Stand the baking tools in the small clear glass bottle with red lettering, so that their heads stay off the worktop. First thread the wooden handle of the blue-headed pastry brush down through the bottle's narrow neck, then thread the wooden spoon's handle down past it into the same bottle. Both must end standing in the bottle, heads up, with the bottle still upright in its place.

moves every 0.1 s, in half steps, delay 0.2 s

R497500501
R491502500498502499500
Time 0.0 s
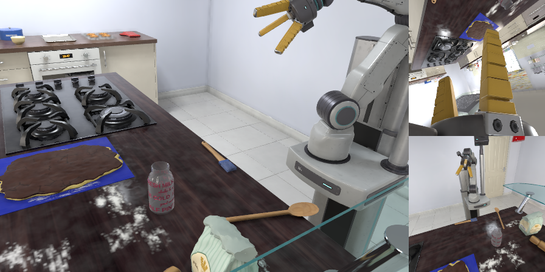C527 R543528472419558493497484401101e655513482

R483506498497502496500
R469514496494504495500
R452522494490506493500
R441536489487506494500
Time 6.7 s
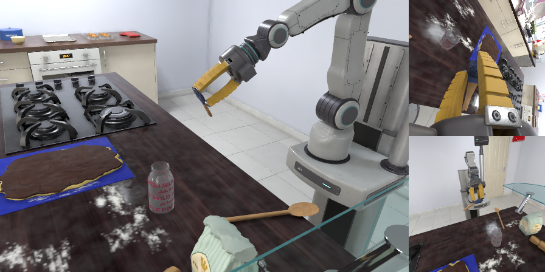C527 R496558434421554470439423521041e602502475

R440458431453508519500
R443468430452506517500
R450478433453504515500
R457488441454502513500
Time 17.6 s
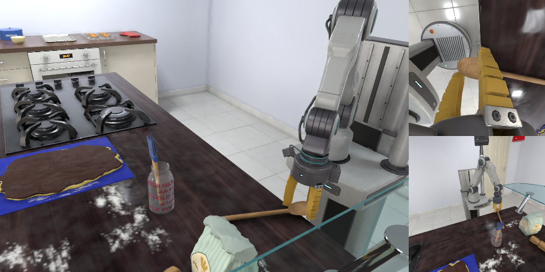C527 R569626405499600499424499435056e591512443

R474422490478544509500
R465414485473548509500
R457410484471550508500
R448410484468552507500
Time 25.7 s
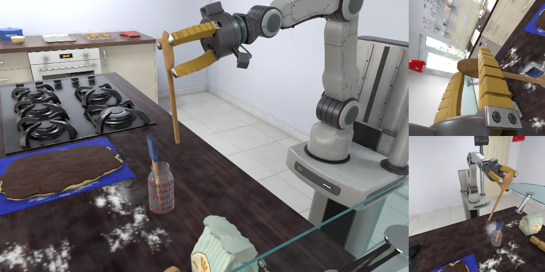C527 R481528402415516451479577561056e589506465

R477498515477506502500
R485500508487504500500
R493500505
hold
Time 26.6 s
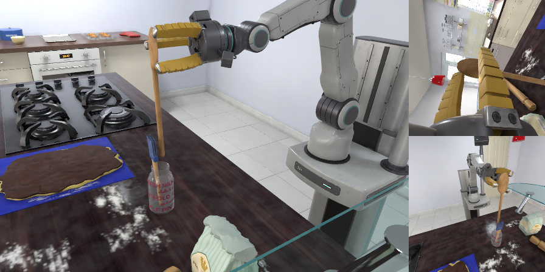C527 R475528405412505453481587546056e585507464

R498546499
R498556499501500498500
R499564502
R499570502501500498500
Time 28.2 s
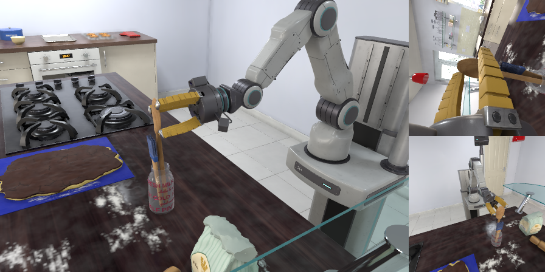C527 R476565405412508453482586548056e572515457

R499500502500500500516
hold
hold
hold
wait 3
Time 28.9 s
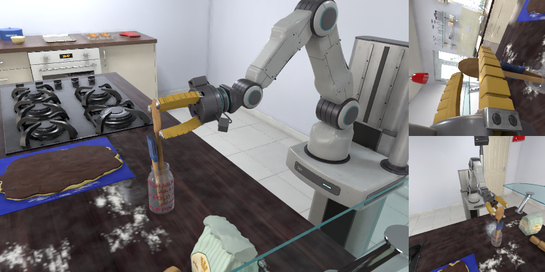C527 R476565405412508453482586548069e572515457

R503498504501500498500
R508498506503500495500
R517498511504500491500
R523496513505500489500
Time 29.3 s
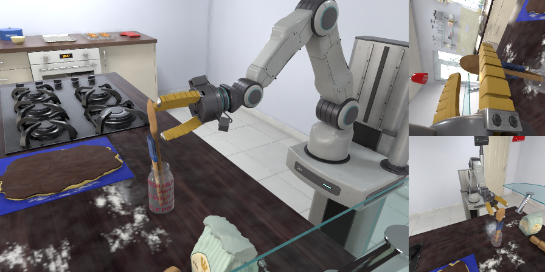C527 R477564405412510453484586549071e573514458

R528492516507500486500
R532492520509500482519
R534488521511500481500
R534486521511500481500
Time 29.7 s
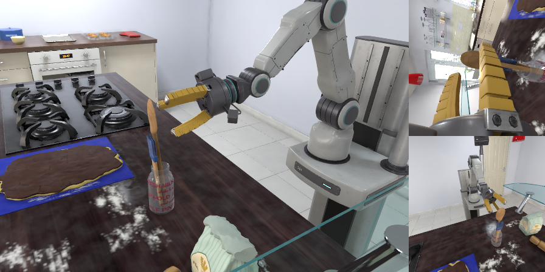C527 R483563408414522454493584553071e581509462

R537486520510500480500
R537484520510500480500
R532482520510500480500
R529482518511500481500
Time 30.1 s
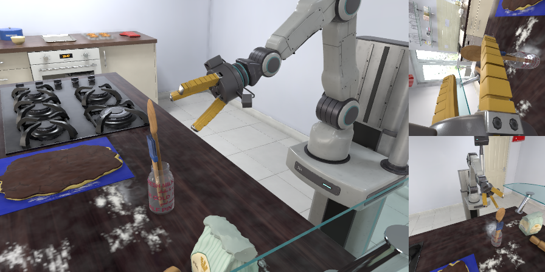C527 R491560413418538456504580560090e592505467

R523484516510500485500
R521486512507500486500
R514490509505500489500
R506494505503500495500
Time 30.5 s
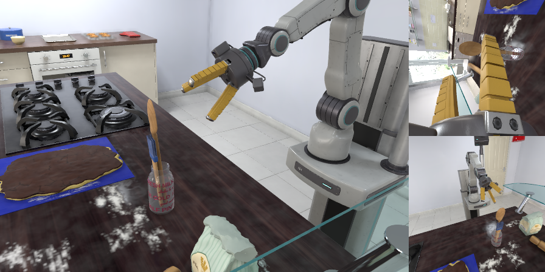C527 R497556416424550459514574565090e598503471

R501500503502500496500
R499500502
hold
hold
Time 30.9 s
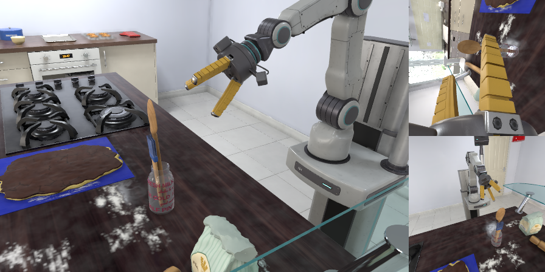C527 R498556417425553460516573567090e599503471

hold
hold
hold
hold
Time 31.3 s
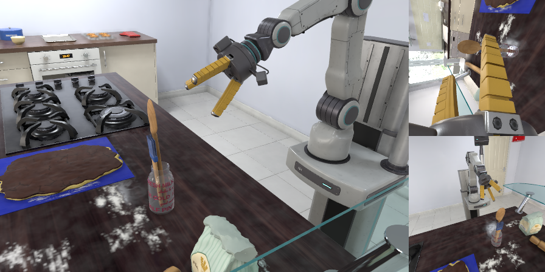C527 R498555417425553460516573566090e599503471

hold
hold
hold
hold
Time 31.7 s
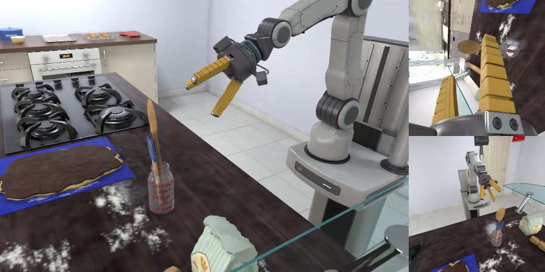C527 R498555417425553460516573566090e599503471

done
